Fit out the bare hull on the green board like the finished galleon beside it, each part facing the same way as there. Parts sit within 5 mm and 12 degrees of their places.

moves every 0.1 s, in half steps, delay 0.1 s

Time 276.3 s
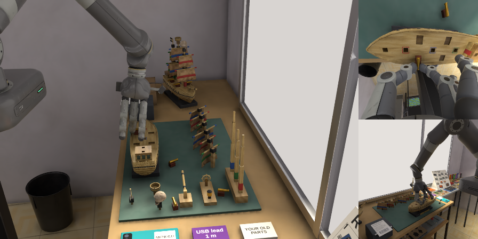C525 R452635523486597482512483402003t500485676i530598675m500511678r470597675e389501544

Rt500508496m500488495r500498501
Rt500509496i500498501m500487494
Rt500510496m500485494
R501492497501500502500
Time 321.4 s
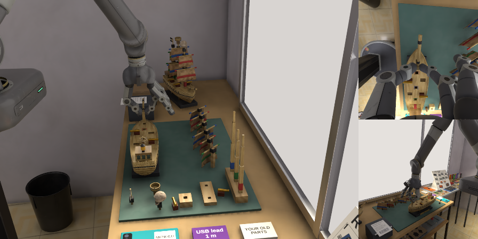C525 R460628543503600506600496509003t500485675i530595676m500511678r470601674e402479522

hold
R500504500
R500510500
R500512500
R500510500
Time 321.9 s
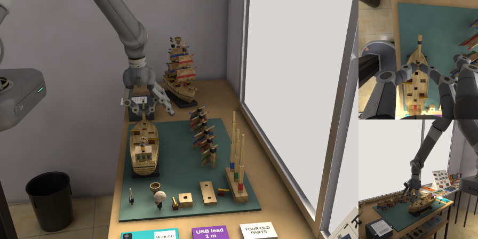C525 R460629543503600506600497509003t500485675i530595676m500511678r470601674e403480523

R500508500
R500506500
hold
hold
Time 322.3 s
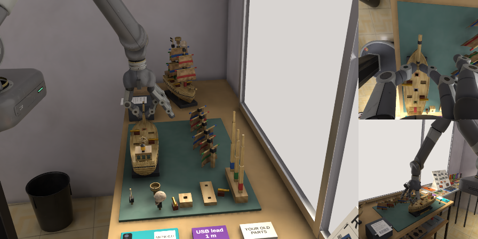C525 R460631543503600506600497509003t500485675i530595676m500511678r470601674e403481523

hold
R500512500
R500524500
R499524498
R500518500
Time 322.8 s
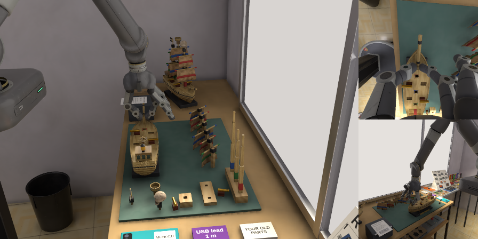C525 R460633543503600506600496509003t500485675i530595676m500511678r470601674e405482524

R500508500
hold
hold
Rt500510496m500484493
